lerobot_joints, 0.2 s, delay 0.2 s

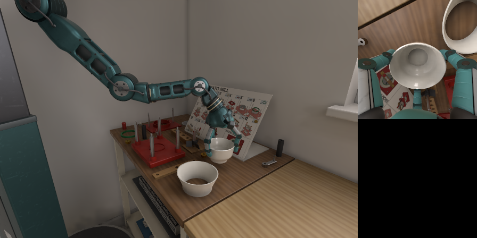R joints 62 36 61 -15 -56 -159, 323 -520 89, 1 -6 -100, -18 98 -6, 98, tips 0 -58 153, 50 29 152, -49 28 153. Torso joints 722. Base. Camera -310 -681 420, 84 44 -32, 46 -89 -1
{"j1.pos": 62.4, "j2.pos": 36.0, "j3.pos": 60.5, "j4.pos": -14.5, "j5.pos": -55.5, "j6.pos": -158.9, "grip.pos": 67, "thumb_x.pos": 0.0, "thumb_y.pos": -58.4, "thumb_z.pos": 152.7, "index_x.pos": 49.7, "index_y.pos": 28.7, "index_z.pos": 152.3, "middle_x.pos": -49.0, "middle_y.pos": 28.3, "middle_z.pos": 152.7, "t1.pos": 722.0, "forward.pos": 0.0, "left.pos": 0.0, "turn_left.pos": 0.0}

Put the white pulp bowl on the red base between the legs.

{"j1.pos": 62.2, "j2.pos": 23.4, "j3.pos": 94.8, "j4.pos": -12.0, "j5.pos": -76.9, "j6.pos": -164.7, "grip.pos": 56, "thumb_x.pos": 0.0, "thumb_y.pos": -43.2, "thumb_z.pos": 152.0, "index_x.pos": 23.7, "index_y.pos": 10.7, "index_z.pos": 148.3, "middle_x.pos": -26.0, "middle_y.pos": 12.3, "middle_z.pos": 149.8, "t1.pos": 722.1, "forward.pos": -0.1, "left.pos": 0.0, "turn_left.pos": 0.0}
